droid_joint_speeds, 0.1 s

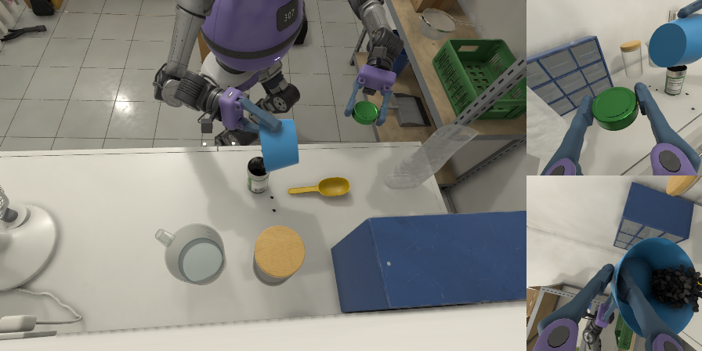R joints -1 34 38 120 -105 47 63, 495 -479 251, 98 21 5, 5 -1 -100, 3. L joints 65 -11 -57 58 -108 29 -23, 608 -262 201, 37 -91 -21, -93 -38 0, 63. Torso joints 160. Camera 696 -781 742, -26 37 -89, 75 66 5

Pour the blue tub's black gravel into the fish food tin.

[0.24, 0.52, -0.03, -0.38, 0.09, 0.57, 0.98, 1.00, 0.00, 0.01, 0.00, 0.02, 0.00, 0.00, 0.01, 0.46, -0.001]
